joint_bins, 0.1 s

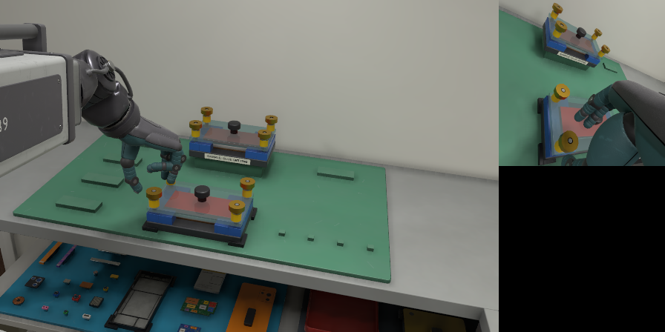R joints 7 78 22 -31 -54 57, 618 -138 105, 0 0 -100, 63 -78 0, 45, tips 15 18 122, 24 77 123, 6 78 123, -8 31 78, -18 32 70. Torso joints 710. Base. Camera -125 -247 536, 88 -6 -47, -4 -100 5

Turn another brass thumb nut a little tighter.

128 128 127 128 129 128 122 128 128 128 128 128 128 128 128 128 128 128 128 128 128 128 128 128 128 128
